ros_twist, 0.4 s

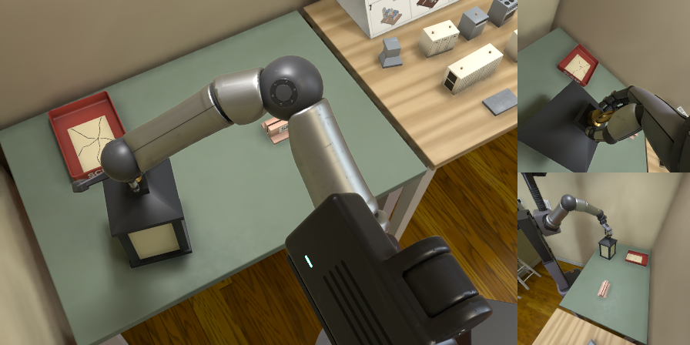R 505 -326 1058, -3 8 -100, 37 -93 -9, 40, tips 13 13 104, 17 66 106, 3 66 105, -10 66 102. Base. Camera 155 174 2002, 11 -50 -86, -98 -19 -1

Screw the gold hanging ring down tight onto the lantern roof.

twist: {linear: {x: -0.003, y: 0.005, z: 0.001}, angular: {x: 0.01, y: 0.01, z: 2.04}}
gripper: {position: 0.040}
thumb: {thumb_x: 0.000, thumb_y: 0.000, thumb_z: 0.000}
index: {index_x: 0.000, index_y: 0.000, index_z: 0.000}
middle: {middle_x: 0.000, middle_y: 0.000, middle_z: 0.000}
ring: {ring_x: 0.000, ring_y: 0.000, ring_z: 0.000}
cmd_vel: {linear: {x: 0.000, y: 0.000}, angular: {z: 0.000}}
